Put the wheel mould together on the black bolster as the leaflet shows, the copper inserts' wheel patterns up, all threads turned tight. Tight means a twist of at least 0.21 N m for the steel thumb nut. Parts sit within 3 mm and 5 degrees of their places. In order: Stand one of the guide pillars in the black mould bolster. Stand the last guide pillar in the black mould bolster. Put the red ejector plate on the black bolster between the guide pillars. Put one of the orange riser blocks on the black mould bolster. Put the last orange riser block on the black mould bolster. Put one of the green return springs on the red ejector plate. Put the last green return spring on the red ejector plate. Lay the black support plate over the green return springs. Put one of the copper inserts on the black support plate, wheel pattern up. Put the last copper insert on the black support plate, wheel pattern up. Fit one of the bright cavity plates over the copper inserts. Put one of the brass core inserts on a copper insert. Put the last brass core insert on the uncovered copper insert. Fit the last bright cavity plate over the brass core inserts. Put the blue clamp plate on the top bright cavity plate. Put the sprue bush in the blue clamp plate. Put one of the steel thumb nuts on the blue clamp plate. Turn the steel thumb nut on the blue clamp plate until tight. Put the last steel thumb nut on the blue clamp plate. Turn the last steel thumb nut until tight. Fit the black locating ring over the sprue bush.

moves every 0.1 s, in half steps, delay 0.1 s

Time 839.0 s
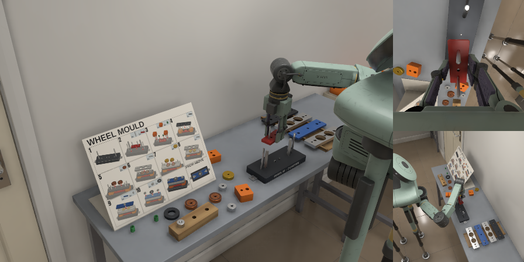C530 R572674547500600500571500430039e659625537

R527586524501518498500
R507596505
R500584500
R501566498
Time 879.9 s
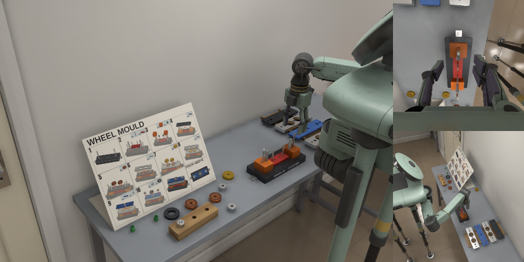C530 R589672561500600500566500425063e672620526

R407498437498480499500e445492562
R405512433500478500492e438502569
R405518431500476500500e428506572
R405518431499474502490e415524581
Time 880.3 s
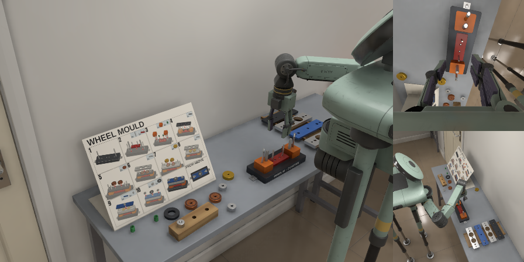C530 R569673548501600500577499436052e658619540

R406520434497474501500e407518576
R405522433499472502489e396502565
R405522433499472502500e387508561
R406520434499472502489e380520557
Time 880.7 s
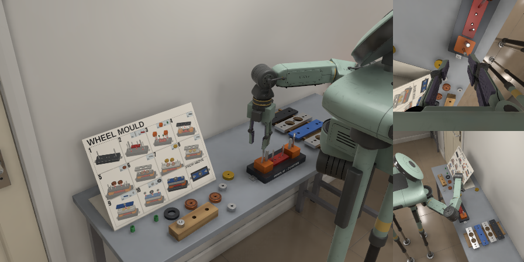C530 R550677534501600500588499452037e637621555

R406520434499470502500e372516545
R406520434499472502488e375502529
R407520432499472502500e374496516
R406520434499470502492e374498505
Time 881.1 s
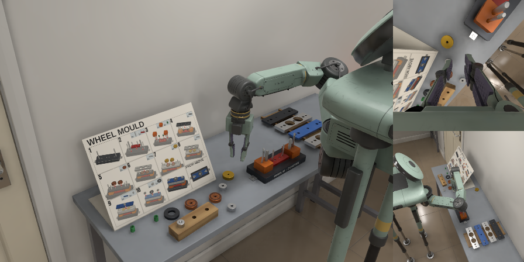C530 R530681520501600500596499471022e610623562

R406520434499470502500e373502496
R406520434499470502500
R405520433499470502500
R406520436499472502500
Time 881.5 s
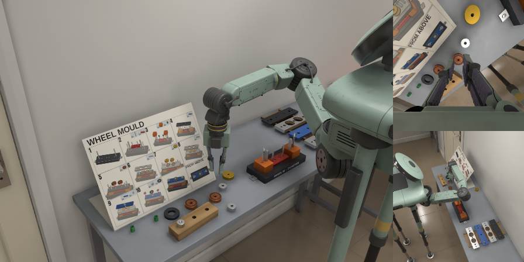C530 R511686506502600500600498492019e583623559

R404520435499472502500
R406520436500474504500
R406520434500474504500e396524453
R407522437499476502500
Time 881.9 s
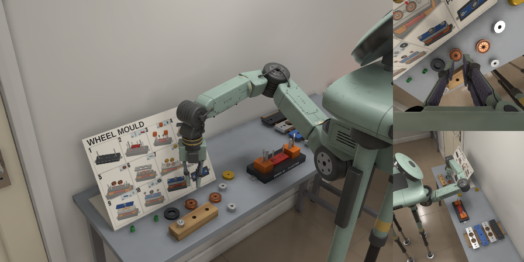C530 R491690492501600500599499512019e560626551

R406526436499476502500
R409528439499478502500
R421532447501482503500
R437536460500486504500
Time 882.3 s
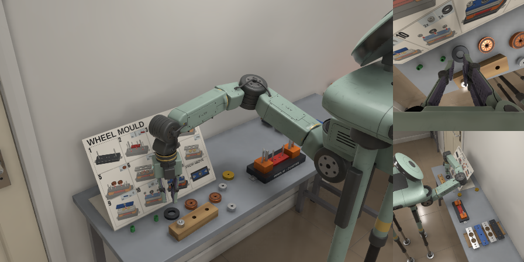C530 R473695480502600500596498527019e541632538

R455540472498490504500
R476536490499494502500
R490522498499496502500
hold
